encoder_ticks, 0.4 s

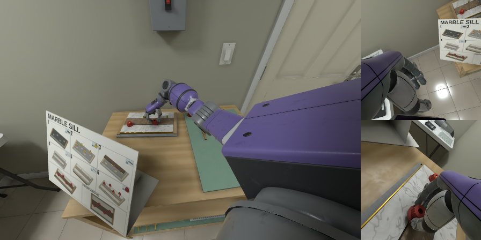R joints 72 36 -17 45 70 -78 -68, 597 -368 57, 0 0 -100, 63 78 0, 24, tips 15 27 125, 24 66 126, 6 66 125, -10 40 66. L joints 142 17 -63 13 68 -115 -32, 558 292 503, -37 21 -91, -79 44 42, 30, tips 15 -24 125, 23 -69 125, 6 -69 125, -10 -40 66. Torso joints 460. Base. Head -49 41. Camera 129 -63 534, 50 -56 -66, -75 -66 0
2864,2458,1855,2558,2849,1158,1269,24,15,27,125,24,66,126,6,66,125,-10,40,66,3665,2241,1336,2196,2817,737,1687,30,15,-24,125,23,-69,125,6,-69,125,-10,-40,66,460,0,0,2048,1496,2518

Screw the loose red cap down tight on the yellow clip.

2736,2491,1887,2770,2758,1262,1601,18,15,27,124,23,61,125,6,62,125,-10,39,66,3663,2244,1337,2205,2818,735,1692,30,15,-24,125,23,-69,125,6,-69,126,-10,-40,66,460,0,0,2048,1497,2518
